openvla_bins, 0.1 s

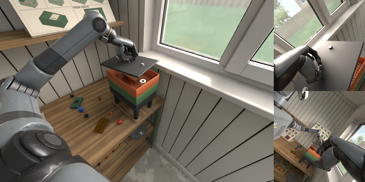R 333 74 178, -44 36 83, -63 -78 0, 24, tips 16 26 124, 25 67 124, 6 67 125, -13 40 66. L -37 -151 568, 13 72 68, -90 38 -23, 0, tips 18 -35 108, 24 -52 110, 6 -45 64, -14 -43 57. Base. Head 30 42. Camera 614, 0 -74 -67

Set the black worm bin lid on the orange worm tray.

128 128 128 128 128 128 64 128 128 128 128 128 128 128 128 128 128 128 128 131 131 132 128 127 129 0 128 128 128 128 128 128 128 128 128 128 128 128 128 128 128 128 128
